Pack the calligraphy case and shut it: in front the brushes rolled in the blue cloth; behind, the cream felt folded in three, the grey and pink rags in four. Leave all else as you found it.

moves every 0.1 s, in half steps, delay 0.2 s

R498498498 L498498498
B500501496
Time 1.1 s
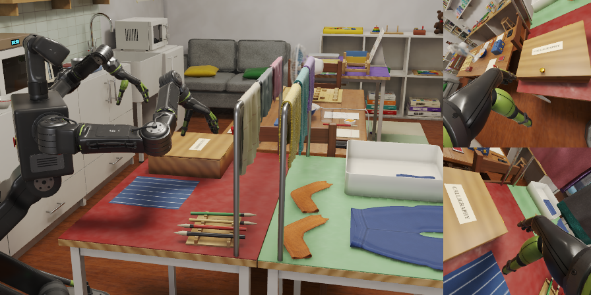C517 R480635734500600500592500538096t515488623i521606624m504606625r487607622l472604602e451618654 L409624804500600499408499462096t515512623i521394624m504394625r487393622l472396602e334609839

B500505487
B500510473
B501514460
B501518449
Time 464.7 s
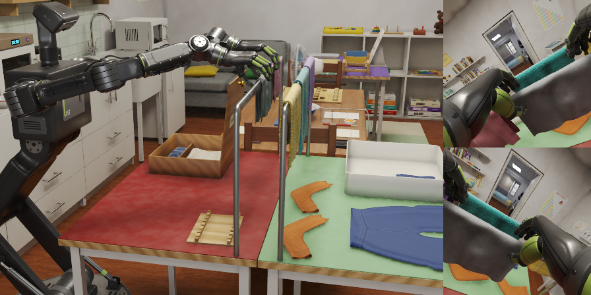C517 R533579684556583502582445481046t515517625i521577625m504578625r488578621l473580609e416570659 L541580724550583474419555519046t515484624i521423626m504422625r487422621l472420609e444578791

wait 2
Rt500507500i500495500m500495500r500495500l500496500 Lt500495500i500505500m500505500r500505500l500504500
hold
Rt500507500i500495500m500495500r500495500l500496500 Lt500495500i500506500m500505500r500505500l500504500
Rt500505500i500495500m500495500r500495500l500496500 Lt500496500i500506500m500505500r500505500l500505500
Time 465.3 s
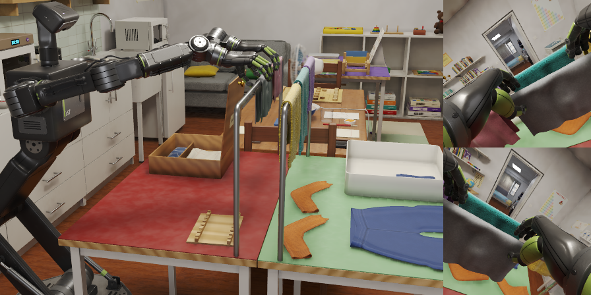C517 R533579684556583502582445481036t515522625i521573625m504573625r488574621l473577609e416570659 L541580724550583474419555518038t515480624i521427626m504427625r487426621l472423609e444578791

Rt500504500i500495500m500496500r500495500l500496500 Li500506500m500505500r500505500l500505500
Rt500504500i500495500m500495500r500495500l500496500 Lt500497500i500506500m500505500r500505500l500505500
Rt500505500i500495500m500496500r500495500l500496500 Lt500497500i500506500m500505500r500505500l500505500
Rt500505500i500495500m500496500r500495500l500496500 Lt500497500i500506500m500505500r500505500l500505500
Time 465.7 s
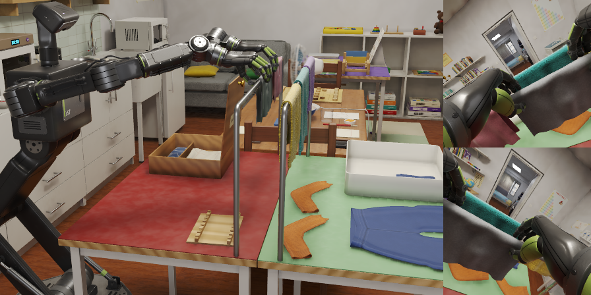C517 R533579684556583502582445481026t515527625i521567625m504569625r488568621l473573609e416570659 L541580724550583474419555518029t515476624i521433626m504432625r488432621l472429609e444578791

Rt500505500i500495500m500495500r500495500l500495500 Lt500496500i500506500m500505500r500505500l500505500
Rt500505500i500495500m500495500r500495500l500495500 Lt500496500i500506500m500505500r500505500l500506500
Rt500505500i500495500m500495500r500495500l500495500 Lt500496500i500507499m500505500r500505500l500506500
Rt500506499i500495500m500495500r500495500l500494500 Lt500496500i500509499m500505500r500505500l501506500
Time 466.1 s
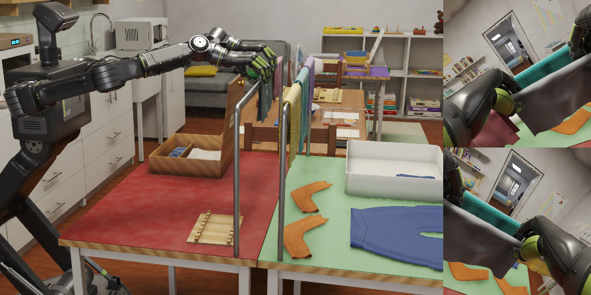C517 R533579684556583502582445481016t515531625i521561625m504563625r488562621l473567610e416570659 L541580724550583474419555518019t515472624i521438626m504438625r488438622l472435609e444578791

Rt500508499i500494500m500495500r500495500l500494500 Lt500496500i500504499m500506500r500505500l501506500
Rt500503499i500493499m500495500r500494500l500494500 Lt500495500m500507499r500506500l500506500
Ri500491499m500494500r500494499l500494500 Lt500493500m500508499r500507499l500506500
Ri500496498m500493499r500492499l500494500 Lt500495499i499507498m500504498r500504499l500505500
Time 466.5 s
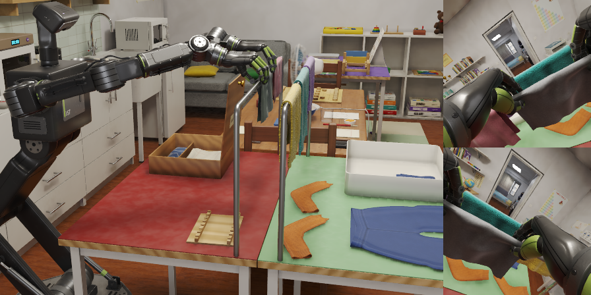C517 R533579684556583501582445482013t515530626i522559627m504558626r487558623l473559610e416570659 L541579724550582474419555519016t515471625i521440627m504441627r487440623l472444609e444578791

Rm500493499r501498499l500494500 Lt500490497i499510498m501506497r501505498l500504500
Rt500506498i499494498m500497498r501497499l500498499 Lt501485496i499512497m501508497r501506498l500503500
Rt501511497i499491498m500496497r501496498l500497499 Lt501487497i500510497m500507497r501505498l500502499
Rt501515496i499489497m500495497 Lt501486496i500510496m500507497l500502499
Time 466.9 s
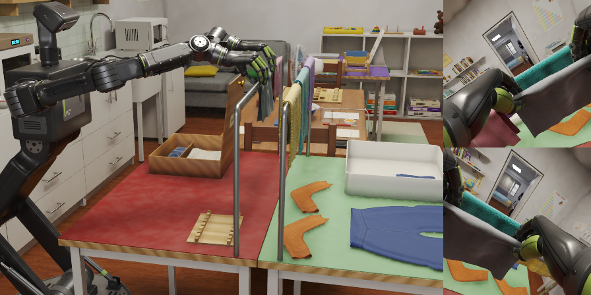C517 R533579684556583501582445482013t515529625i522558626m504556627r487557623l472555610e416570659 L542579724550582474419555519015t515472625i521442627m504441627r487441623l472447610e444578791

Rt501517495i499488496l500498499 Lt501484496i499511497
Rl501497499 Lt501483496m501507497
hold
Rl501498500 Li499512496m500508497
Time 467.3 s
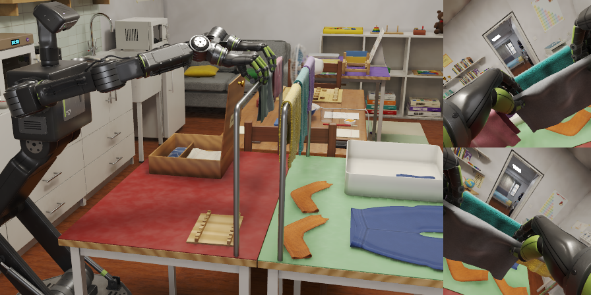C517 R533579684556583501582445482012t515530625i522557627m503557626r487557623l472555609e416570659 L542579724550582474419555519015t515472625i521442627m504442627r487442623l472448610e444578791

Lt501482495m500508497
hold
R492498501t501519495i499487496m501493497l500497499 Lt502480494i499513495m501509496
L494504501i499514495
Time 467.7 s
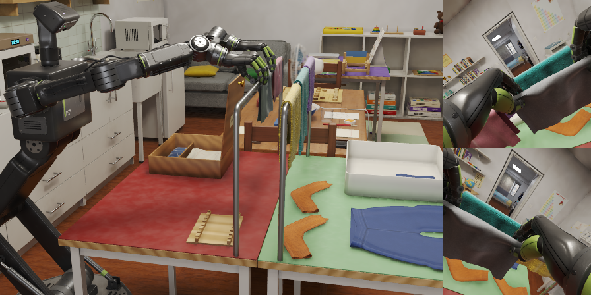C517 R533579684556583501582445482012t515530625i522557627m503557626r487557623l473556610e416570659 L542579724550582474419556519015t515472625i521442627m503442627r487442623l472448609e444578791

R490496500 L492502501t502479494
R488492502t501520494 L492498501
R488490502 L489496502
R486488502i498486495 L488494502
